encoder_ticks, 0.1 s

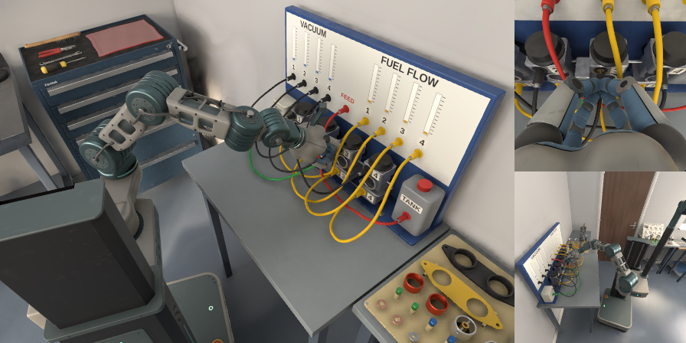R joints 13 109 41 73 -39 24 114, 81 -635 152, 24 -71 -67, -82 22 -53, 4, tips 0 -9 159, 10 0 160, 0 14 158, -14 0 157. Torso joints 549. Base. Camera -591 -283 800, 70 -14 -70, -26 -96 -7
2192,3292,2514,2884,1600,2325,3350,4,0,-9,159,10,0,160,0,14,158,-14,0,157,549,0,0,2048

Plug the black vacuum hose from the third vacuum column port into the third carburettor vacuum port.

2197,3281,2519,2877,1603,2322,3353,0,0,0,154,-4,0,152,0,5,153,-6,0,153,549,0,0,2048
